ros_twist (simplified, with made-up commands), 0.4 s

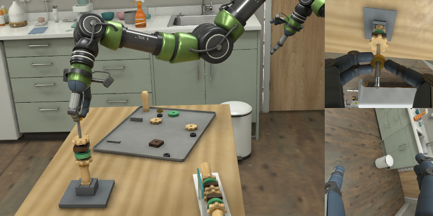R 496 -230 240, 83 -12 -54, 38 -58 72, 126, tips 0 -75 146, 12 74 147, -12 74 147. L 317 854 236, 13 13 -98, -70 71 0, 16, tips 0 17 129, 12 -16 130, -12 -16 130. Base. Camera -695 1393 675, 72 -59 -35, -65 -76 -6

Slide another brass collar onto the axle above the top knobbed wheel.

right_twist: {linear: {x: 0.000, y: 0.000, z: 0.000}, angular: {x: 0.00, y: 0.00, z: 0.00}}
right_gripper: {position: 0.126}
right_thumb: {thumb_x: 0.000, thumb_y: 0.000, thumb_z: 0.000}
right_index: {index_x: 0.000, index_y: 0.000, index_z: 0.000}
right_middle: {middle_x: 0.000, middle_y: 0.000, middle_z: 0.000}
left_twist: {linear: {x: -0.001, y: 0.000, z: -0.087}, angular: {x: 0.30, y: -0.32, z: 0.00}}
left_gripper: {position: 0.002}
left_thumb: {thumb_x: 0.000, thumb_y: 0.002, thumb_z: 0.002}
left_index: {index_x: 0.000, index_y: -0.002, index_z: 0.002}
left_middle: {middle_x: 0.000, middle_y: 0.000, middle_z: 0.000}
cmd_vel: {linear: {x: 0.000, y: 0.000}, angular: {z: 0.000}}
